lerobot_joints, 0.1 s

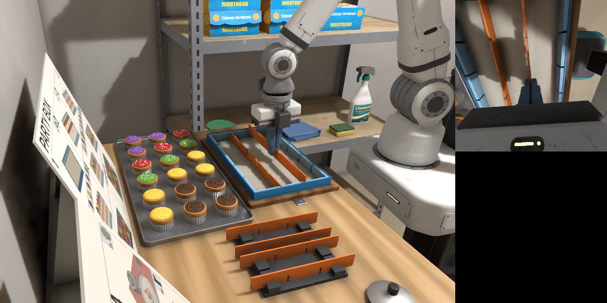R joints 9 14 134 0 34 75, 411 -59 816, -2 0 -100, -99 -10 2, 1. Torso joints 381. Base. Camera 760 723 1250, -25 -85 -46, -96 27 2
{"j1.pos": 9.4, "j2.pos": 13.6, "j3.pos": 133.9, "j4.pos": -0.2, "j5.pos": 33.9, "j6.pos": 74.9, "grip.pos": 1, "t1.pos": 381.2, "forward.pos": 0.0, "left.pos": 0.0, "turn_left.pos": 0.0}

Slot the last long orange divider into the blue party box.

{"j1.pos": 9.7, "j2.pos": 13.4, "j3.pos": 135.4, "j4.pos": 0.5, "j5.pos": 31.2, "j6.pos": 74.0, "grip.pos": 0, "t1.pos": 381.2, "forward.pos": -0.1, "left.pos": 0.0, "turn_left.pos": 0.0}
